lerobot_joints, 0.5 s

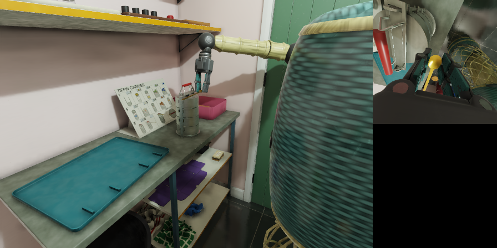R joints 135 82 58 118 -69 -89 -51, 570 -436 264, 2 23 -97, -100 6 0, 27. Torso joints 610. Base. Camera 192 504 471, 42 -83 -37, -90 -44 -3
{"j1.pos": 134.8, "j2.pos": 81.9, "j3.pos": 57.5, "j4.pos": 118.0, "j5.pos": -68.8, "j6.pos": -89.3, "j7.pos": -51.0, "grip.pos": 24, "t1.pos": 610.0, "forward.pos": 0.0, "left.pos": 0.0, "turn_left.pos": 0.0}

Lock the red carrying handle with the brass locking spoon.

{"j1.pos": 135.9, "j2.pos": 84.9, "j3.pos": 57.3, "j4.pos": 116.1, "j5.pos": -70.2, "j6.pos": -92.5, "j7.pos": -54.1, "grip.pos": 16, "t1.pos": 610.0, "forward.pos": 0.0, "left.pos": 0.0, "turn_left.pos": 0.0}
